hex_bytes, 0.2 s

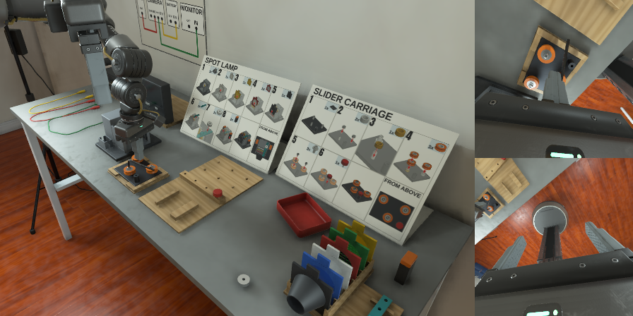R -210 203 519, 0 100 0, 40 0 -92, 110. L -299 601 923, -2 100 1, -49 0 -87, 0. Base. Camera 680, 0 55 83, 100 0 0

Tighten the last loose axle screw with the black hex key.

80080080080080080000079187379B8047567FED61800800800
